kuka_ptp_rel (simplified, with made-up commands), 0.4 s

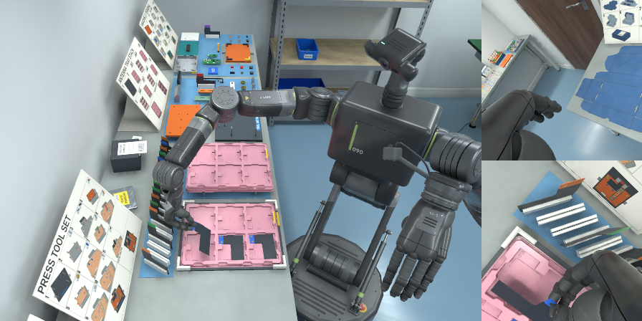R joints 101 52 -119 60 112 -76 57, 515 -411 96, -38 57 -73, 43 -59 -68, 0, tips 15 41 124, 24 53 125, 7 52 125, -10 43 56, -22 42 51. L joints 109 18 -52 57 56 -104 28, 607 166 487, 0 0 -100, -100 0 0, 96, tips 15 12 123, 21 -106 124, 4 -106 125, -13 -107 122, -28 -104 102. Torso joints 292. Base. Camera 1109 106 1095, -64 -37 -67, -53 85 4

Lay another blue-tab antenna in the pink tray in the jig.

R: PTP_REL {A1 -1.30, A2 -0.12, A3 0.21, A4 0.50, A5 0.11, A6 0.93, A7 1.14}
